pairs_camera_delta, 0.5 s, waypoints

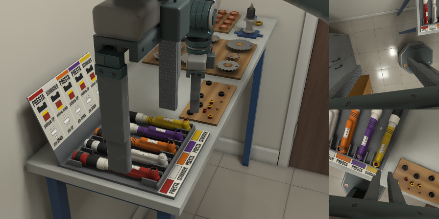R 83 -11 1176, -1 85 53, 12 -52 84, 18. L -22 21 515, 0 85 53, 38 -49 79, 128. Base. Camera 1542, 1 -85 -53

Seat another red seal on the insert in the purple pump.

R: position x=+50 y=-3 z=+57 rotation rx=-0.2 ry=+12.4 rz=+7.8 | L: position x=+0 y=+0 z=+0 rotation rx=-0.1 ry=-0.1 rz=+0.1 | base forward=+0 left=+0 turn_left=+0.0
